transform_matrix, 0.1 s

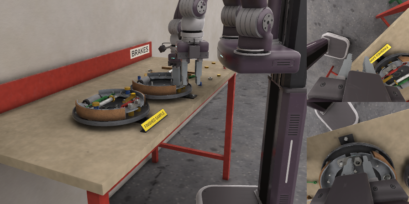R 327 58 923, -1 0 -100, 46 89 0, 28. L 292 384 1013, 1 0 -100, 99 13 1, 32. Base. Camera 345 1343 1269, 7 -94 -32, -100 -6 -2
right matrix: -0.890 0.456 -0.010 0.327 0.456 0.890 0.001 0.058 0.009 -0.003 -1.000 0.923; gripper: 0.028
left matrix: -0.128 0.992 0.011 0.292 0.992 0.128 -0.002 0.384 -0.004 0.011 -1.000 1.013; gripper: 0.032
base: 0.000 0.000 0.000

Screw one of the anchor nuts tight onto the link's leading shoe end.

right matrix: -0.999 0.045 -0.007 0.326 0.045 0.999 0.002 0.058 0.007 0.002 -1.000 0.923; gripper: 0.016
left matrix: -0.128 0.992 0.011 0.292 0.992 0.128 -0.002 0.384 -0.003 0.011 -1.000 1.013
